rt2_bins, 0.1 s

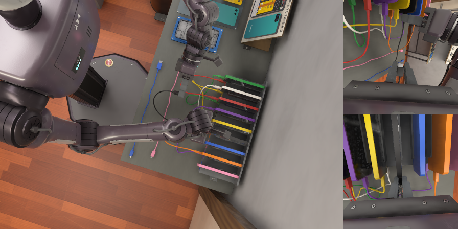R 512 -68 102, 17 -1 -99, 2 -100 1, 7. L 395 30 162, 1 -82 -58, 1 -58 82, 16. Base. Camera 429 -171 1334, -4 10 -99, 95 31 0

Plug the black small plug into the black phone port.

0 126 128 128 128 128 128 255 129 128 128 128 128 128 255 128 128 128
